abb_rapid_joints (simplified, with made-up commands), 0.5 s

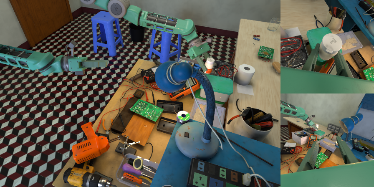R joints -15 -47 2 133 94 -24 67, 360 -52 354, 81 58 -4, 52 -69 50, 55. L joints 18 13 43 27 60 -55 132, 710 333 215, 74 -31 -59, -39 -92 0, 41. Torso joints 280. Base. Camera 831 -544 831, -38 61 -70, 85 53 0
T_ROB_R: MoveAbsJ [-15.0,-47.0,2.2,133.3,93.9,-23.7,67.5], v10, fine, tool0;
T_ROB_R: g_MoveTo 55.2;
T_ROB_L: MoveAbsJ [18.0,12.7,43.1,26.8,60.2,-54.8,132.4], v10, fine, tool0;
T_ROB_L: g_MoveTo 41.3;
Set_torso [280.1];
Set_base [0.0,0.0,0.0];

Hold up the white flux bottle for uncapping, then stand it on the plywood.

T_ROB_R: MoveAbsJ [-8.2,-42.9,14.1,126.3,68.7,-50.4,107.6], v100, fine, tool0;
T_ROB_L: MoveAbsJ [20.0,-6.5,54.4,37.8,74.4,-78.2,124.6], v300, fine, tool0;
T_ROB_L: g_MoveTo 36.0;
Set_base [0.0,0.2,0.0];
